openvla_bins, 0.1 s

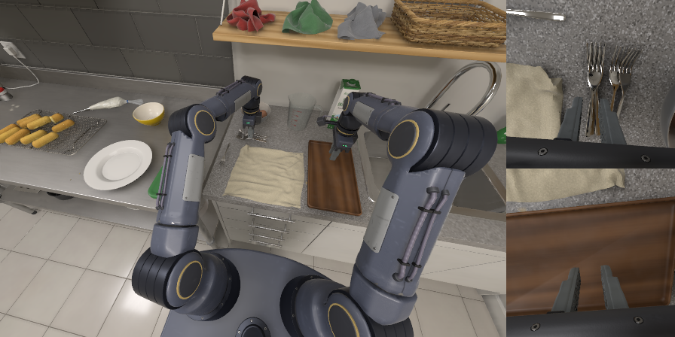R 314 -56 723, 0 59 80, 19 -79 58, 25. L -9 -162 845, 0 59 81, 19 -79 58, 19. Base. Head 11 54. Camera 635, 0 -59 -81

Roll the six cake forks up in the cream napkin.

128 128 128 128 128 128 57 128 130 131 128 128 128 45 128 128 128 128 128
